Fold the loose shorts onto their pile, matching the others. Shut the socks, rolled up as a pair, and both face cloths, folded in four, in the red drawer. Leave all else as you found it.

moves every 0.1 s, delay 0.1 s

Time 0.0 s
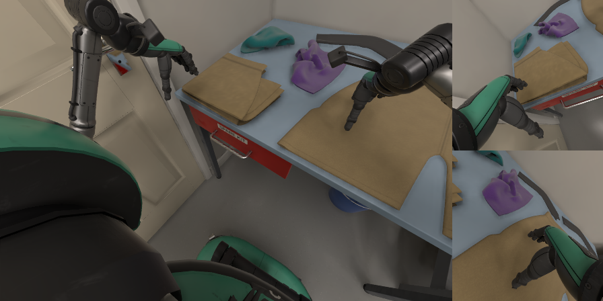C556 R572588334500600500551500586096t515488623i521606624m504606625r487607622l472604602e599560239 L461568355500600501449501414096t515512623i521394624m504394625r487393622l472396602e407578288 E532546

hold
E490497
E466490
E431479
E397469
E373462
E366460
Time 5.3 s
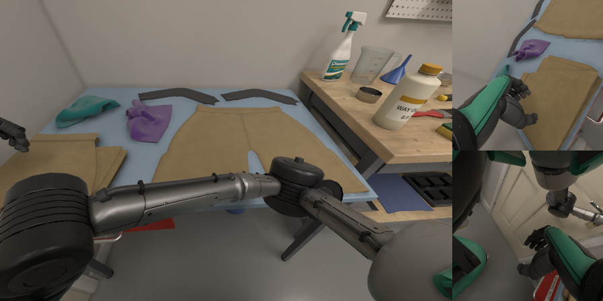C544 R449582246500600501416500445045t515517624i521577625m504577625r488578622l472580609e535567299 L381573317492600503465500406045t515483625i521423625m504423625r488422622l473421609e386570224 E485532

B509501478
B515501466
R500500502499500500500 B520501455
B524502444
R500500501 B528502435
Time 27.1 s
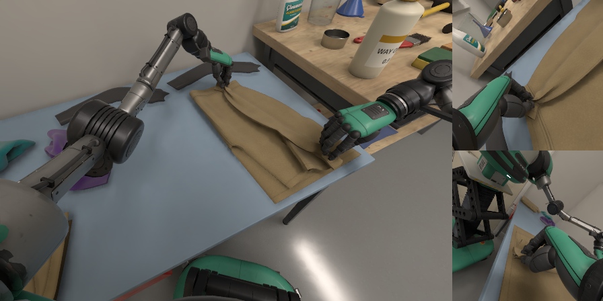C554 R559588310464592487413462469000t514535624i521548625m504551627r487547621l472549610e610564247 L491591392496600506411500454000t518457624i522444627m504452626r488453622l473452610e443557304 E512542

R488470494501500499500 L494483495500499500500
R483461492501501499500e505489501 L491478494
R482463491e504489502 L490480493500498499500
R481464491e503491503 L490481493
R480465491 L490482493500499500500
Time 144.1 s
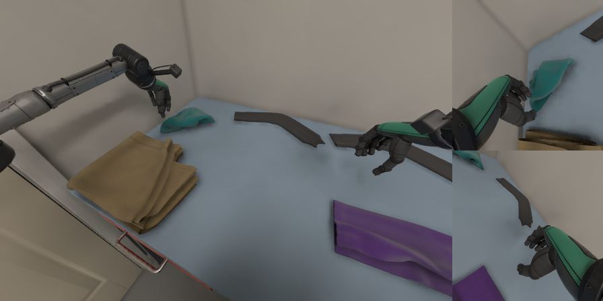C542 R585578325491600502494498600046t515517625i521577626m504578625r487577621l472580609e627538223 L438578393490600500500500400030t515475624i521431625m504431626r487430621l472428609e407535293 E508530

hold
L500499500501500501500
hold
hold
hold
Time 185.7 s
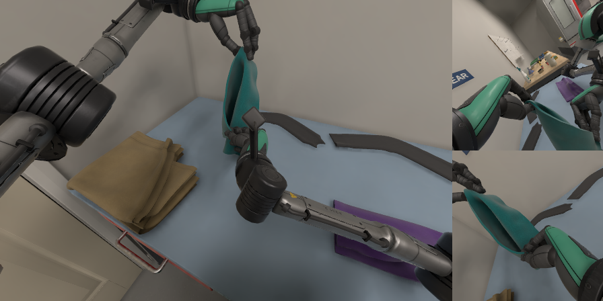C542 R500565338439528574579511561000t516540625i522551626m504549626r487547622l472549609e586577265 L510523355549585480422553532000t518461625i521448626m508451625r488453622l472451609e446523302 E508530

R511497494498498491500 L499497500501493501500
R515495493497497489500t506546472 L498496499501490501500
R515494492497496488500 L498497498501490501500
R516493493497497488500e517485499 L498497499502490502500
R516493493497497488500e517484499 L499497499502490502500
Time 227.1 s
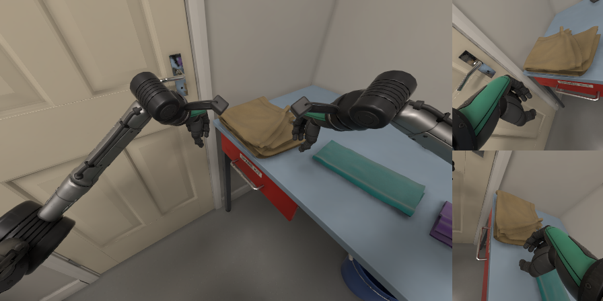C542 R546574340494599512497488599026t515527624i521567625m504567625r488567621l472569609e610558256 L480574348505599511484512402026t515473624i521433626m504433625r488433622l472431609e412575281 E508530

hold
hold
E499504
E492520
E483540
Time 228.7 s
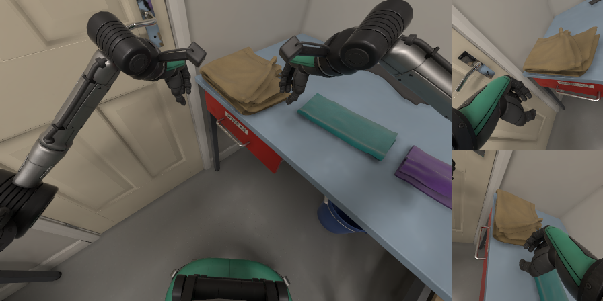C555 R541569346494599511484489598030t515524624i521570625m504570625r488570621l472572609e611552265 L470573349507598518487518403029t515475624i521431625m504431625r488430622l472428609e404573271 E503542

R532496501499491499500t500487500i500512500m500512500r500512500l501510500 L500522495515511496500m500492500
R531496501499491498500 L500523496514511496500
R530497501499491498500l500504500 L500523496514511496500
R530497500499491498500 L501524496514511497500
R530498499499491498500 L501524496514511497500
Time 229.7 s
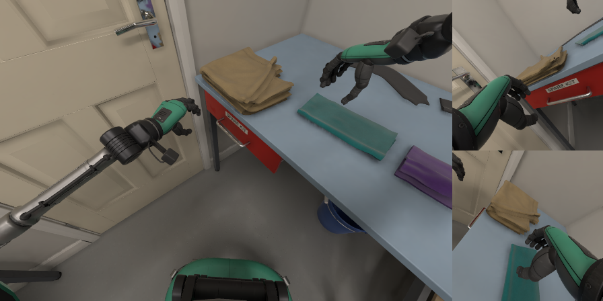C554 R570567346497600506454493589055t515512624i521581625m504582625r488582621l473584609e621546250 L473596347533578553460563433046t515483624i521423626m504423625r488422622l472420609e390577242 E503542

R526500497499493499500 L508524500510512490500
R525500497499493500500 L510524501511512490500
R525500497498493500500 L511525502511512491500
R524500496498493499500 L513525502510512491500
R523500496499493499500 L514524503510513491500
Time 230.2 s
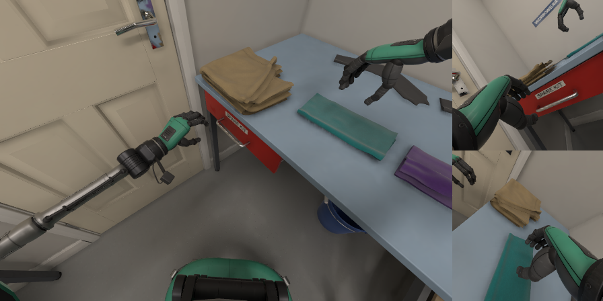C554 R583568344497600504444495582055t515512624i521581625m504582625r488582621l473584609e623544247 L478608347556561556459579455046t515483624i521423626m504423625r488422622l472420609e393579244 E503542

R522499495499494499500 L515525504510513491500
R521499495499494500500 L515524503510512491500
R513500497 L511515501506508494500
R505500499500498500500
hold
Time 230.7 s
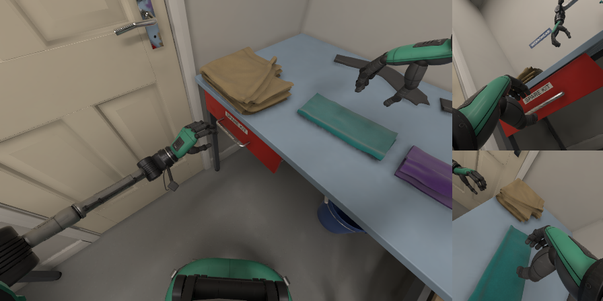C554 R591568343497600503437496578055t515512624i521581625m504582625r488582621l473584609e624543245 L484617348571547553463588472046t515483624i521423626m504423625r488422622l472420609e401583253 E503542

hold
L500500500
L503501502t500495500i500505500m500505500r500505500l500505500
L509502505t501489499i500506499m500502500
L513503507t500497500i500502500r500502500l500501500
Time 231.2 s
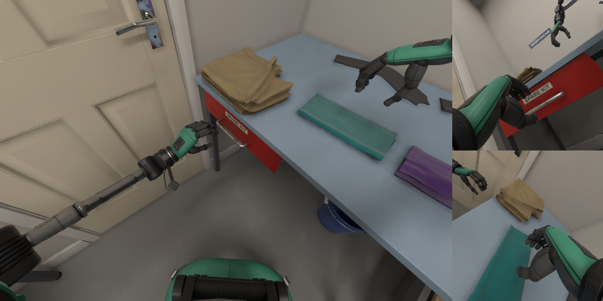C554 R591568343498600503437496577055t515512624i521581625m504582625r488582621l473584609e624543245 L486617349571547553462588472038t515479624i521427625m504426625r488426622l472424609e402584254 E503542

L515504508500499500500t500496500i500503500m500501500r500501500l500501500
L514504508t500503500i501500500m500502500
L514505508
L514505509t500502500i500499500
L513506509
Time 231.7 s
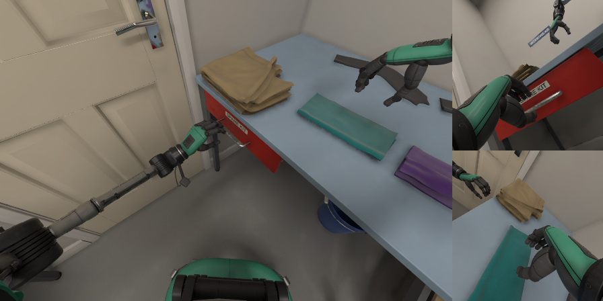C554 R591567343498600503437496577055t515512624i521581625m504582625r488582621l473584609e624543245 L493620353570547553463588471036t515479624i521428625m504428625r488427622l472425609e409586258 E503542

L512506509
L512507509
L512508509
L512509509
L509506507
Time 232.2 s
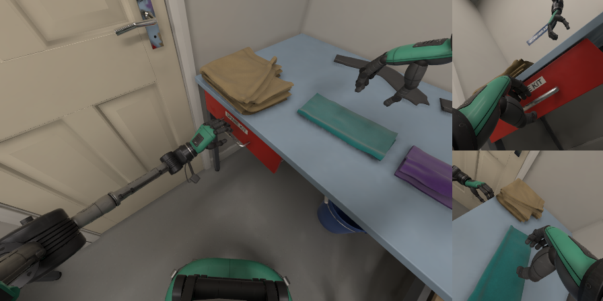C554 R591568343498600503437496577055t515512624i521581625m504582625r488582621l473584609e624543245 L499623358570547553463588471037t515479624i521428625m504428625r488427622l472425609e417588263 E503542

L505503503
hold
hold
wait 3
L499500501
hold
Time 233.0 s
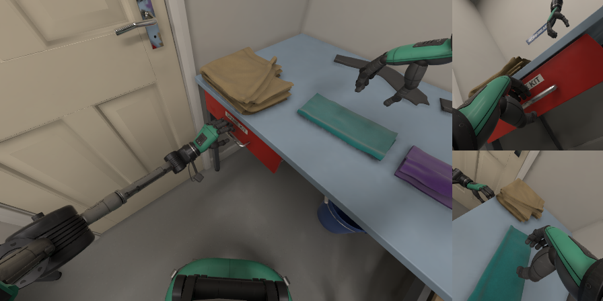C554 R591568343498600503437496577055t515512624i521581625m504582625r488582621l473584609e624543245 L500624359570547554463588471037t515479624i521428625m504428625r488427622l472425609e419588264 E503542

hold
hold
Lt500496500i500505500m500505500r500506500l500505500
hold
Lt500496500i500505500r500506500l501505500
Lt500496500i500505500m500505500r500506500l501505500
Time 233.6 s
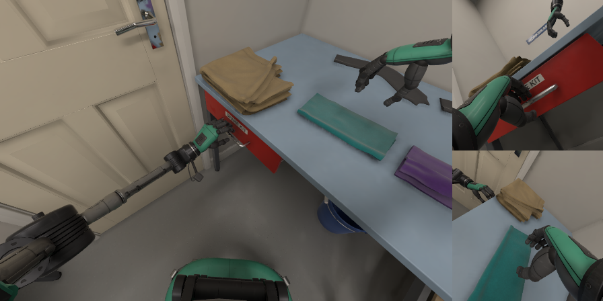C554 R591568343498600503437496577055t515512624i521581625m504582625r488582621l473584609e624543245 L500624359570547554463588471028t515475624i521432625m504432625r488432622l472430609e419588264 E503542

Li500505500r500506500l500505500
Lt500497500i500505500m500505500r500506500l500505500
Lt500496500i500505500m500505500r500506499l500505500
Lt500496500i500505500m500505500r500506500l500506500
Lt500496500i500505500m500505500r500501500l500505500
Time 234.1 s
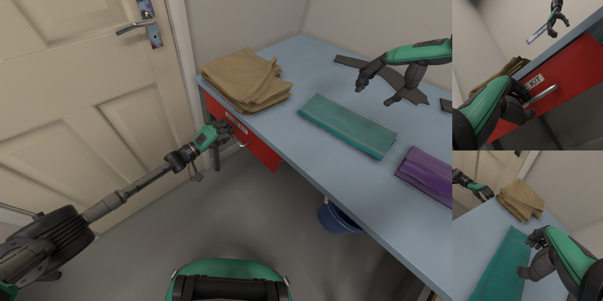C554 R591568343498600503437496577055t515512624i521581625m504582625r488582621l473584609e624543245 L500624359570547554463588471016t515470624i521440626m504439625r488440622l472438609e419588264 E503542

Lt500496500i500506500m500505500l500506500
Lt500496500i500506500m500505500r500500499l500506500
Lt499496500i500501499m500500499l500506500
Lt499496500i500500499m500499499
Lt500496500
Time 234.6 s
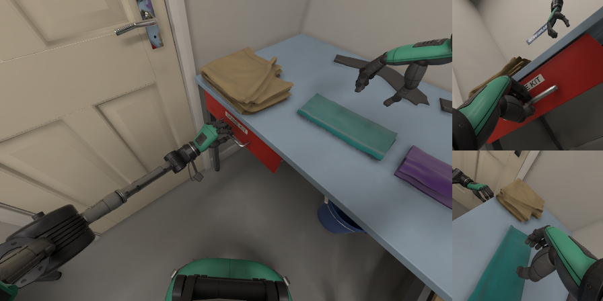C554 R591568343498600503437496577055t515512624i521581625m504582625r488582621l473584609e624543245 L500624359570547554463588471009t515465624i521442626m504441625r487440622l472446610e419588264 E503542

Lt500495500
Lt501492497i500506498m500503499r500502499l501500499
Lt503477490i499515494m500508497r500504499
Lt505464479i499523489m500512494r501506498l501501499
Lt506462477i498524488m501512494r501506498l501503499
Lr501506498
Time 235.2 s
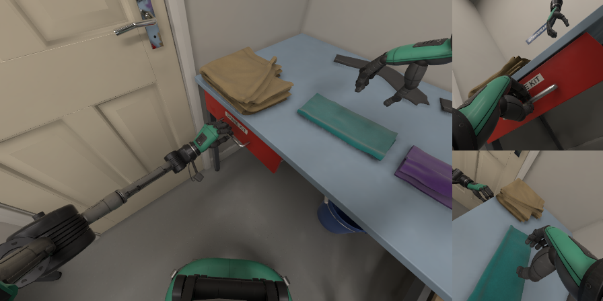C554 R591568343498600503437496577055t515512624i521581625m504582625r488582621l473584609e624543245 L500625359570547554462588472002t515460623i519444625m504443624r488441621l472444609e419588264 E503542

R500499499 Lt506463478m501511495
Li498522489l500504499
Lr500506498l499504499
L500499499
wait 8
L499500498
L497500497
L495499496
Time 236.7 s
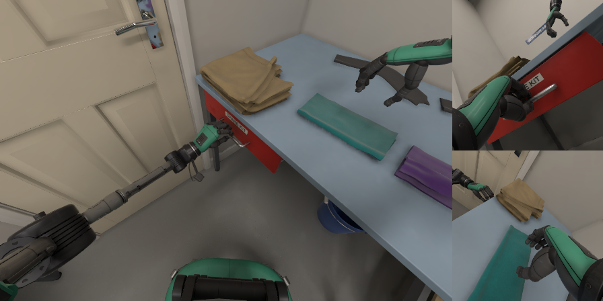C554 R591568343498600503437496577055t515512624i521581625m504582625r488582621l473584609e624543245 L500625359570547554462588472002t516460623i522444625m504443624r487441621l473444609e419588264 E503542

L493499494
L493499494500500499500
L493499494
L493499494
L493499494
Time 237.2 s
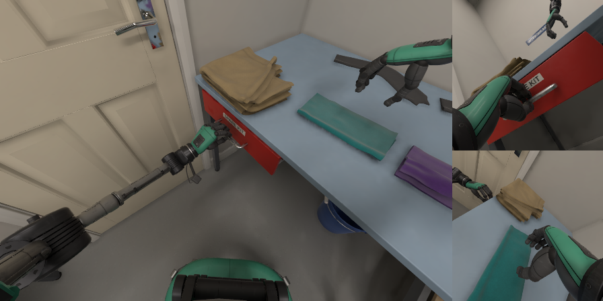C554 R591568343498600503437496577055t515512624i521581625m504582625r488582621l473584609e624543245 L497625357570547554462588473002t516460623i522444625m504443624r487442621l473445609e417588262 E503542

L494499495
L495499496
L495499496
L494499495
L494499495
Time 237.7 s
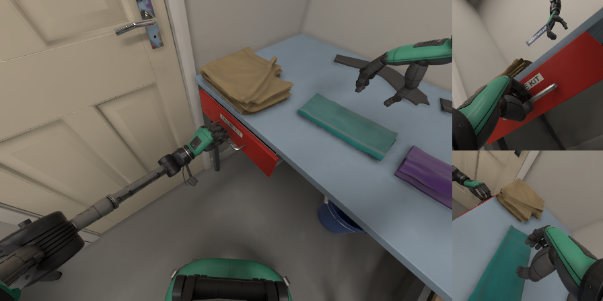C554 R591568343498600503437496577055t515512624i521581625m504582625r488582621l473584609e624543245 L495625356570547554462588473002t516460623i522444625m504443624r487442621l473445609e414588260 E503542

L494499495
L494499495
L494499495
L494499495499500500500
L494499495
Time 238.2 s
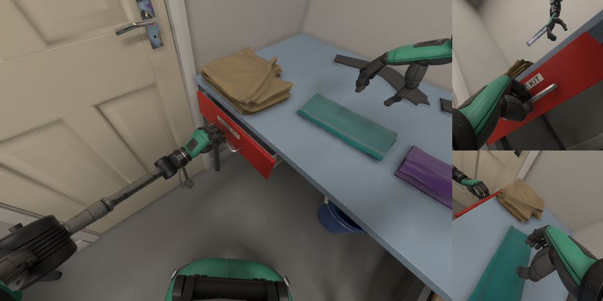C554 R591568343498600503437496577055t515512624i521581625m504582625r488582621l473584609e624543245 L492625353569547554461588473002t516460623i522444625m504443624r487442621l473445609e412588258 E503542

L494499495
L494499495500500499500
L495499496
hold
L499499499
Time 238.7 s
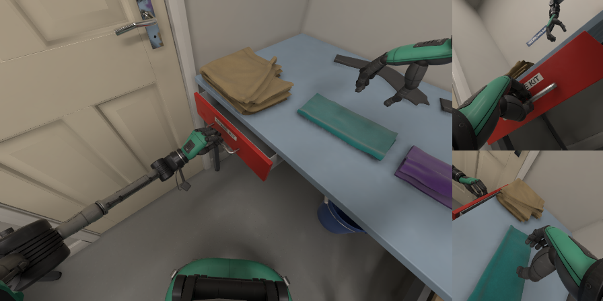C554 R591568343498600503437496577055t515512624i521581625m504582625r488582621l473584609e624543245 L490625352569547555461588473002t516460623i522444625m504443624r487442621l473445609e410587256 E503542

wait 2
L499499499
L497499497
L495499496
L494499495
L494499495
L494499495
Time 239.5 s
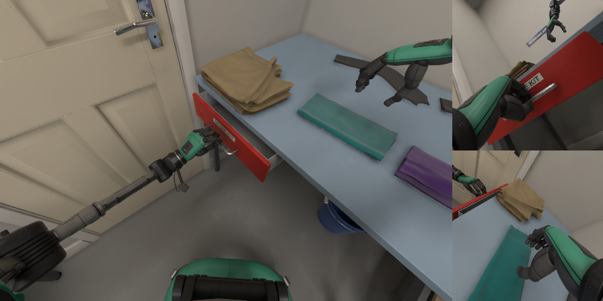C554 R591568343498600503437496577055t515512624i521581625m504582625r488582621l473584609e624543245 L489625351569547555461588473002t516460623i522444625m504443624r487442621l473445609e408587255 E503542

L494499495
L494499495
L494499495
L494499495
L494499495
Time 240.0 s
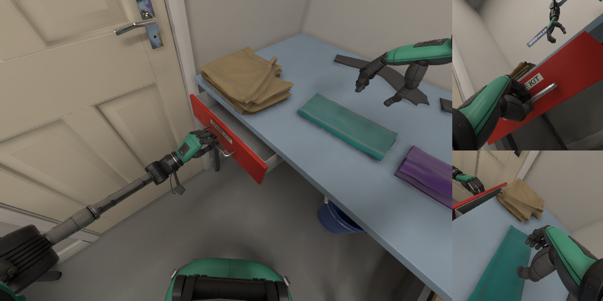C554 R591568343498600503437496577055t515512624i521581625m504582625r488582621l473584609e624543245 L486625349569547555461588473002t516460623i522444625m504443624r487442621l473445609e406587253 E503542

L494499495
L494499496
L494499496
L494499496
L494499495
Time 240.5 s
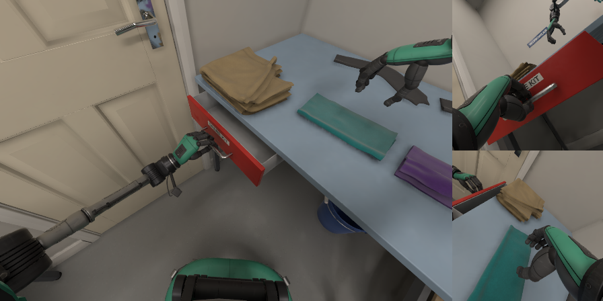C554 R591568343498600503437496577055t515512624i521581625m504582625r488582621l473584609e624543245 L483625347569547555461588473002t516460623i522444625m504443624r487442621l473445609e404586252 E503542

L493499495
L493499495
L494499495
L494499496
L494499496
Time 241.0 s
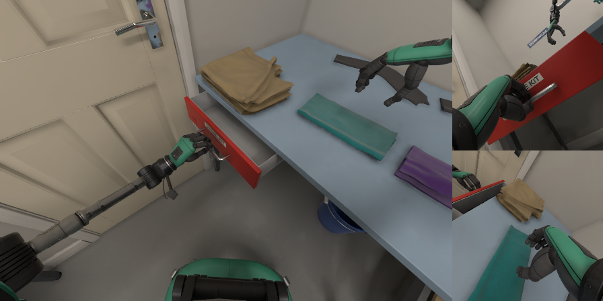C554 R591568343498600503437496577055t515512624i521581625m504582625r488582621l473584609e624543245 L481625345569547555461588473002t516460623i522444625m504443624r487442621l473445609e402585250 E503542

L494499495
L494499495
L494499495
L494499496
L494499496
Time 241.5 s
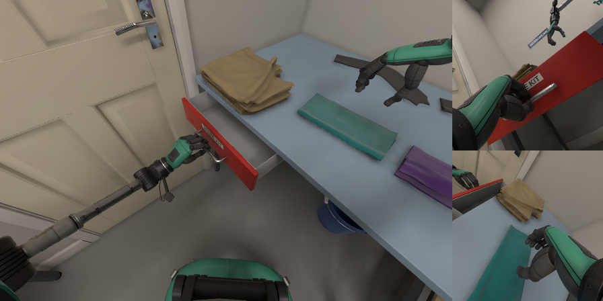C554 R591568343498600503437496577055t515512624i521581625m504582625r488582621l473584609e624543245 L479625343569547555461588473002t516460623i522444625m504443624r487442621l473445609e400584248 E503542

L494499496
L493499495
L493499495
L494499495
L494499496
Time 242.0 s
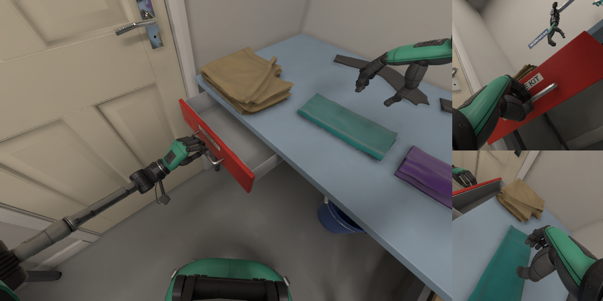C554 R591568343498600503437496577055t515512624i521581625m504582625r488582621l473584609e624543245 L476625341569547555461588473002t516460623i522444625m504443624r487442621l473445609e399584246 E503542

L494499496
L494499495
L493499495
L493499495
L494499496
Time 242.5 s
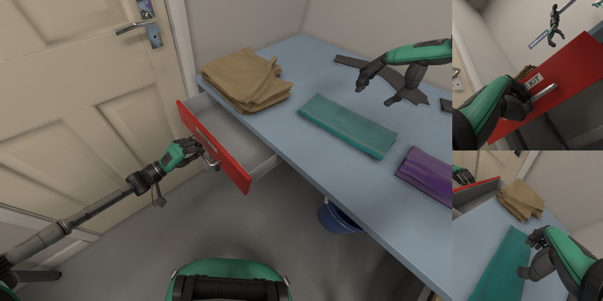C554 R591568343498600503437496577055t515512624i521581625m504582625r488582621l473584609e624543245 L473625339569547555461588473002t516460623i522444625m504443624r487442621l473445609e397582245 E503542

L494499496
L494499496
L494499495
L494499496
L493499496
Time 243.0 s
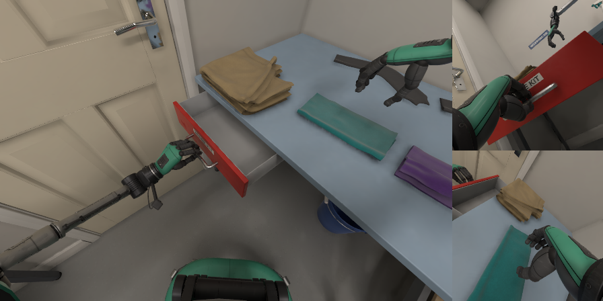C554 R591568343498600503437496577055t515512624i521581625m504582625r488582621l473584609e624543245 L471625337569547555461588473002t516460623i522444625m504443624r487442621l473445609e395582243 E503542

L493499496
L493499495
L494500496
L494500496
L494499496
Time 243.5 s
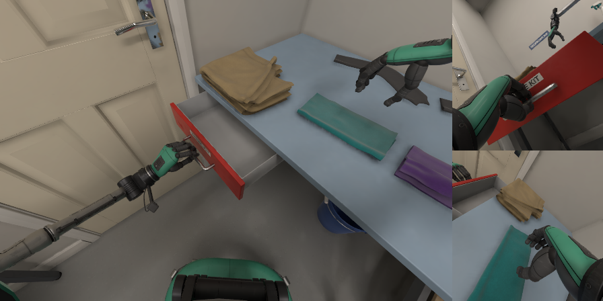C554 R591568343498600503437496577055t515512624i521581625m504582625r488582621l473584609e624543245 L469625336569547555461588474001t516460623i522444625m504443624r487442621l473445609e394581242 E503542

L493499495
L493499495
L494500496
L494500496
L494500496
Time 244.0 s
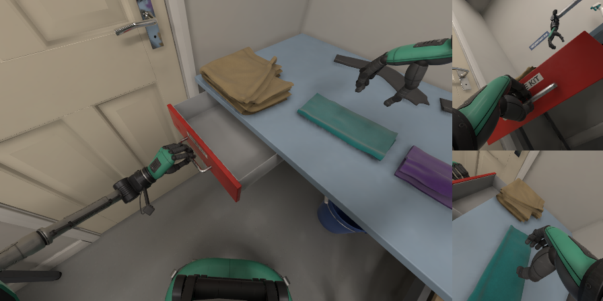C554 R591568343498600503437496577055t515512624i521581625m504582625r488582621l473584609e624543245 L466625334570547555461588474001t516460623i522444625m504443624r487442621l473445609e392579240 E503542

L493500495
L493500496
L494500496
L494500496
L493500496
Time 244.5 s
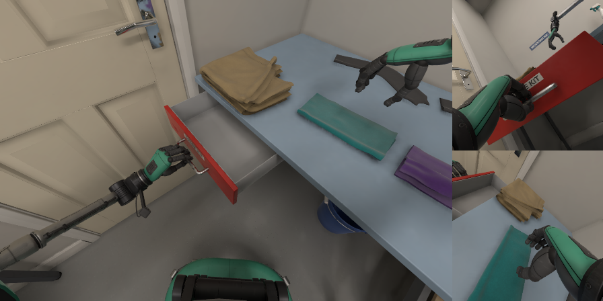C554 R591568343498600503437496577055t515512624i521581625m504582625r488582621l473584609e624543245 L464625332569547555461588474001t516460623i522444625m504443624r487442621l473445609e391578239 E503542

L493500495
L493500495
L494500496
L494500496
L494500496
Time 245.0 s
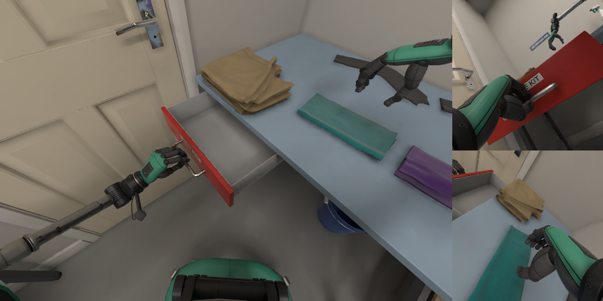C554 R591568343498600503437496577055t515512624i521581625m504582625r488582621l473584609e624543245 L461625330569547555461588474001t516460623i522444625m504443624r487442621l473445609e389577238 E503542

L493500496
L494500496
L494500496
L493500496
L493500496
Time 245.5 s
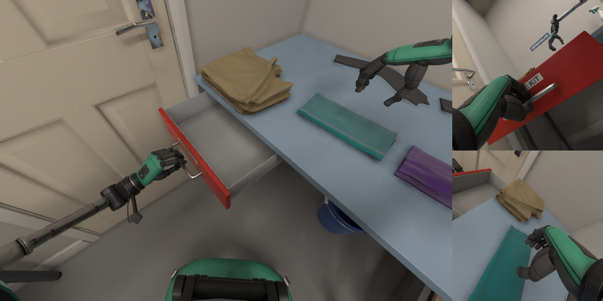C554 R591568343498600503437496577055t515512624i521581625m504582625r488582621l473584609e624543245 L459625328570547555461588474001t516460623i522444625m504443624r487442621l473445609e388575236 E503542

L493500496
L493500496
L493500496
L494500496
L494500496
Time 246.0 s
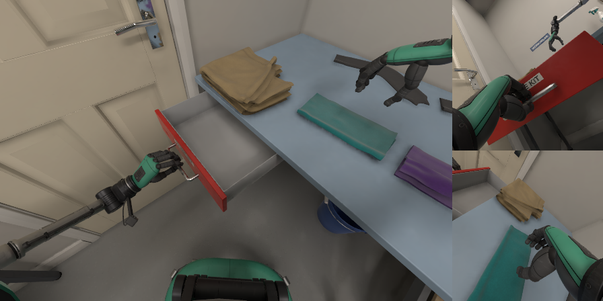C554 R591568343498600503437496577055t515512624i521581625m504582625r488582621l473584609e624543245 L456625326569547555461588474001t516460623i522444625m504443624r487442621l473445609e387574235 E503542

L493500496
L493500496
L493500496
L494500496
L494500496
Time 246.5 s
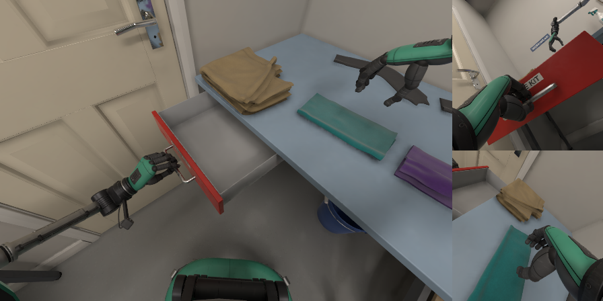C554 R591568343498600503437496577055t515512624i521581625m504582625r488582621l473584609e624543245 L454625324569547555461588474001t516460623i522444625m504443624r487442621l473445609e385573234 E503542

L494500496
L493500496
L493500496
L493500496
L494500496
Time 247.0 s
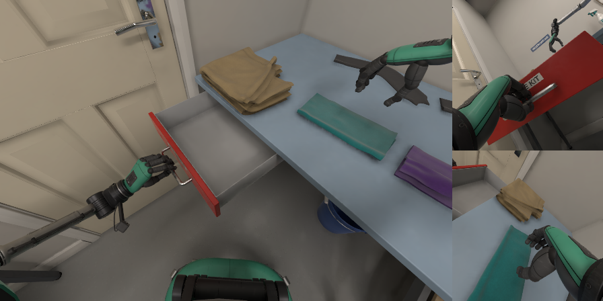C554 R591568343498600503437496577055t515512624i521581625m504582625r488582621l473584609e624543245 L451625322569547555461588474001t516460623i522444625m504443624r487442621l473445609e384571233 E503542

L494500496
L493500496
L493500496
L493500496
L494500496
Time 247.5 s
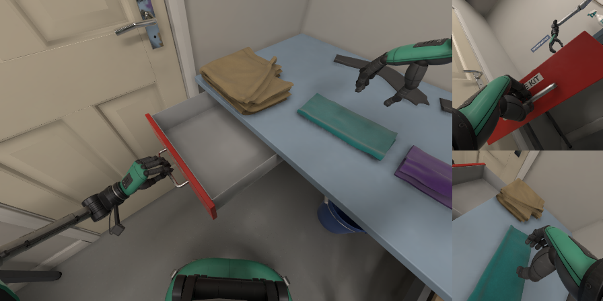C554 R591568343498600503437496577055t515512624i521581625m504582625r488582621l473584609e624543245 L449625320570547555461588474001t516460623i522444625m504443624r487442621l473445609e383570232 E503542

L494500496
L494500496
L493500496
L493500496
L494500497
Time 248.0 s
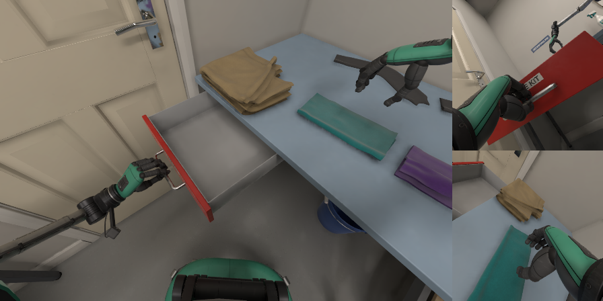C554 R591568343498600503437496577055t515512624i521581625m504582625r488582621l473584609e624543245 L446625318570547555461588474001t516460623i522444625m504443624r487442621l473445609e382568231 E503542

hold
hold
R499501501
R498510504499499500500e499500502
R497519506e498504505
R496524507499498501500e497507506 L499500500
